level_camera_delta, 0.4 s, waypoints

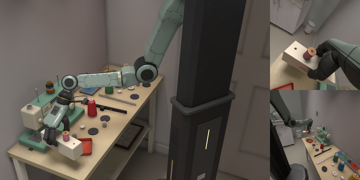R -341 946 1081, 0 100 0, -57 0 -82, 52, tips 19 19 149, 31 89 150, 8 90 150, -13 51 67. Base. Camera 1102, 0 54 84, 100 0 0

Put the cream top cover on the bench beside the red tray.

R499570501500500500485t502531493i499483496m499483495r500500500 B500500500
